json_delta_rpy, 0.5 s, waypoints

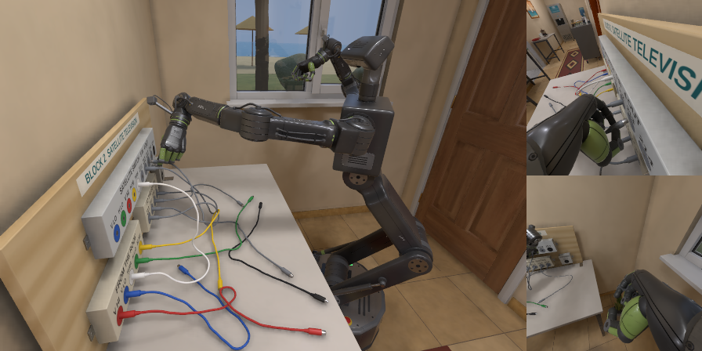R 321 -234 407, 4 57 -82, 100 -8 -1, 10, tips 17 29 106, 17 64 108, 6 43 74, -10 40 66, -22 39 60. L 632 432 202, 37 24 -90, 56 -83 1, 1, tips 19 -35 106, 18 -57 108, 7 -45 62, -10 -43 55, -22 -42 50. Base. Camera 56 1074 574, 28 -85 -45, -94 -33 3

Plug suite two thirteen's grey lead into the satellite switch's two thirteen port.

{"right": {"thumb": {"thumb_x": 0.1, "thumb_y": -0.2, "thumb_z": 0.0}, "index": {"index_x": -0.2, "index_y": -0.2, "index_z": -0.1}, "middle": {"middle_x": -0.4, "middle_y": 0.3, "middle_z": -0.6}, "ring": {"ring_x": 0.0, "ring_y": -0.1, "ring_z": 0.0}, "little": {"little_x": 0.1, "little_y": 0.0, "little_z": 0.1}}, "left": {"position": {"x": -2.1, "y": -0.6, "z": -4.0}, "rotation": {"roll": 1.3, "pitch": 0.8, "yaw": -6.8}, "grip": 0.00, "thumb": {"thumb_x": 1.8, "thumb_y": -7.7, "thumb_z": -3.4}, "index": {"index_x": 1.4, "index_y": 8.0, "index_z": -4.2}, "middle": {"middle_x": 0.0, "middle_y": 0.7, "middle_z": 0.0}, "ring": {"ring_x": -0.1, "ring_y": -0.1, "ring_z": -0.3}, "little": {"little_x": 0.7, "little_y": 0.8, "little_z": 0.7}}, "base": {"forward": 0.1, "left": 0.0, "turn_left": 0.0}}
